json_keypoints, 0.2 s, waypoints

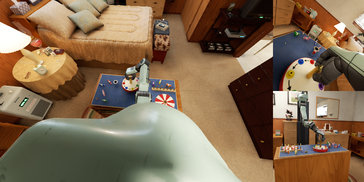R 597 297 895, -1 6 -100, -22 97 6, 23, tips 19 33 149, 31 76 150, 8 74 151, -14 49 80. Base. Head 21 62. Camera 70 23 1696, 45 17 -88, 37 -93 0
{"arm": {"points": [597.9, 289.6, 1014.5, 602.0, 275.9, 893.5, 592.5, 317.9, 896.1], "thumb": [19.4, 32.7, 149.0], "index": [30.6, 75.7, 150.3], "middle": [8.4, 74.1, 150.6], "ring": [-13.5, 48.5, 79.8]}, "base": [0.0, 0.0, 0.000], "head": [0.374, 1.081]}

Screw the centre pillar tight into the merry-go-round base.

{"arm": {"points": [599.3, 289.6, 1016.3, 603.5, 277.2, 895.3, 590.9, 315.3, 897.7], "thumb": [18.8, 32.8, 148.7], "index": [30.6, 69.7, 150.3], "middle": [8.4, 74.1, 149.6], "ring": [-13.5, 48.5, 79.9]}, "base": [0.2, 0.0, 0.000], "head": [0.372, 1.081]}
